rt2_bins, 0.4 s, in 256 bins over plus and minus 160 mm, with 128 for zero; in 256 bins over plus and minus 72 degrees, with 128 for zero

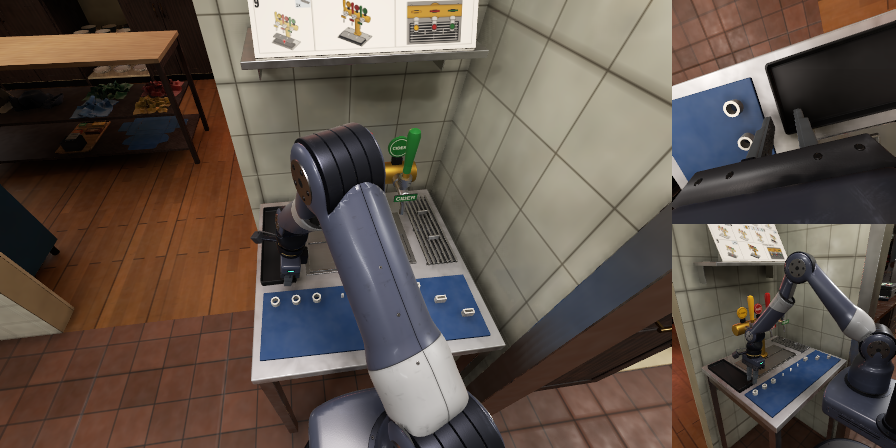R 501 214 32, 0 17 -99, 100 0 0, 30. Base. Head -8 47. Camera 20 144 756, 67 -9 -74, -13 -99 0

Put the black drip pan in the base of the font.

0 128 129 121 128 128 127 185 128 128 128 128 128
